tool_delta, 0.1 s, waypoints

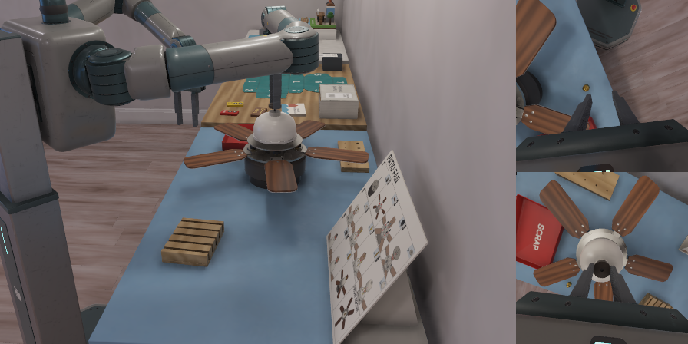R 49 506 1574, 0 100 0, 17 0 -98, 38. L -253 615 1708, -1 100 0, -94 -1 34, 49. Base. Camera 771, -1 43 90, 100 1 0

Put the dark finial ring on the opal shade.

R500500500499500500462 L499438577501499471500 B500500500
